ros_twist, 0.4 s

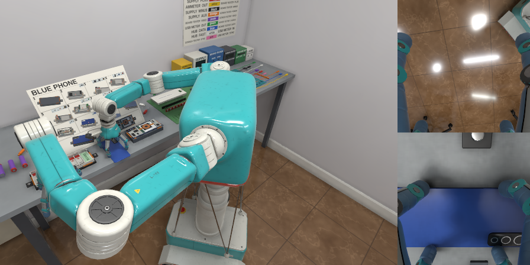R 473 60 13, 1 0 -100, 14 -99 0, 97, tips 0 -54 123, 54 0 123, 0 56 123, -55 0 123. L 422 412 156, 0 0 -100, 0 -100 0, 126, tips 0 73 123, 73 0 123, 0 -73 123, -73 0 123. Base. Camera -12 762 729, 11 -78 -62, -98 -19 6

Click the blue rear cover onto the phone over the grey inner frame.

right_twist: {linear: {x: -0.001, y: -0.001, z: 0.025}, angular: {x: 0.00, y: 0.00, z: 0.00}}
right_gripper: {position: 0.082}
right_thumb: {thumb_x: 0.000, thumb_y: 0.000, thumb_z: 0.000}
right_index: {index_x: 0.000, index_y: 0.000, index_z: 0.000}
right_middle: {middle_x: 0.000, middle_y: 0.000, middle_z: 0.000}
right_ring: {ring_x: 0.000, ring_y: 0.000, ring_z: 0.000}
left_twist: {linear: {x: 0.000, y: 0.000, z: 0.000}, angular: {x: 0.00, y: 0.00, z: 0.00}}
left_gripper: {position: 0.126}
left_thumb: {thumb_x: 0.000, thumb_y: 0.000, thumb_z: 0.000}
left_index: {index_x: 0.000, index_y: 0.000, index_z: 0.000}
left_middle: {middle_x: 0.000, middle_y: 0.000, middle_z: 0.000}
left_ring: {ring_x: 0.000, ring_y: 0.000, ring_z: 0.000}
cmd_vel: {linear: {x: 0.000, y: 0.000}, angular: {z: 0.000}}
